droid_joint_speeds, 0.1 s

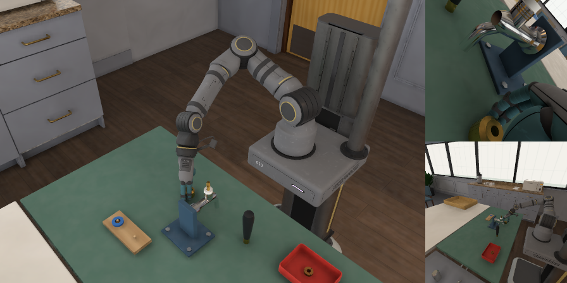R joints 98 68 76 120 -54 34 -35, 424 -120 15, 0 1 -100, 80 60 0, 32, tips 12 15 105, 20 60 105, 5 59 106. Torso joints 502. Base. Camera 943 516 899, -54 -55 -64, -72 70 0

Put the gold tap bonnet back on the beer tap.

[0.00, 0.00, 0.00, 0.00, 0.00, 0.00, 0.00, 0.82, 0.000, 0.000, 0.000, 0.000, -0.013, 0.000, 0.000, 0.010, -0.004, 0.000, 0.000, 0.000, 0.00]
